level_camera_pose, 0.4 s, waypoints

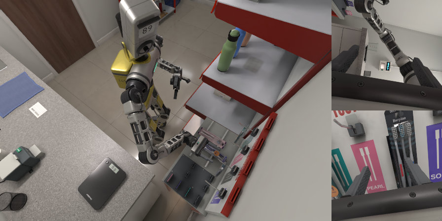R 226 901 239, 78 -19 -60, -61 0 -79, 72. L 19 854 652, -13 -12 -98, 2 -99 12, 110. Base. Camera 1843, -5 86 51, 100 5 0
R556725310578481440439500421072 L505713413487488402502401512110 B500500500

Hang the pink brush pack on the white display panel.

R561735328577525441439500421072
